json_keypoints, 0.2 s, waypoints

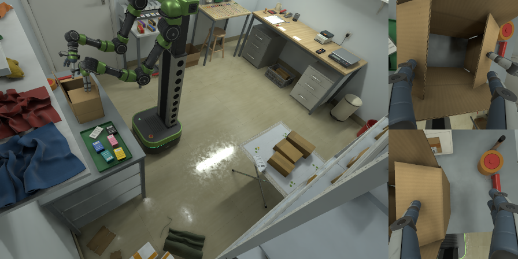R 660 -148 253, 41 1 -91, 1 -100 -1, 126, tips 0 -73 146, 12 74 146, -12 74 147. L 620 27 277, 22 -21 -95, 2 -98 22, 126, tips 0 75 145, 12 -76 146, -12 -81 144. Base. Camera 809 1331 1333, -46 -43 -77, -81 57 16
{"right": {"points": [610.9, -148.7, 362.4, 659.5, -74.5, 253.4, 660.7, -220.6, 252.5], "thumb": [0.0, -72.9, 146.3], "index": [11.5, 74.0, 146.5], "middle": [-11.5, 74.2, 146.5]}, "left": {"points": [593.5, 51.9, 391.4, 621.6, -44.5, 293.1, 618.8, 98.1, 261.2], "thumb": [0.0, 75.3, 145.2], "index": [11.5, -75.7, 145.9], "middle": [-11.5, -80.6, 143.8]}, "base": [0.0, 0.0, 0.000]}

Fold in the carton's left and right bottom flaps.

{"right": {"points": [610.5, -142.1, 339.7, 658.3, -68.4, 230.2, 660.4, -214.1, 230.0], "thumb": [0.0, -77.3, 144.7], "index": [11.5, 74.5, 146.3], "middle": [-11.5, 74.2, 146.6]}, "left": {"points": [594.1, 25.1, 363.5, 621.9, -57.0, 255.2, 619.2, 81.4, 239.2], "thumb": [0.0, 75.4, 145.2], "index": [11.5, -71.6, 146.9], "middle": [-11.5, -68.6, 147.8]}, "base": [0.1, 0.0, 0.000]}
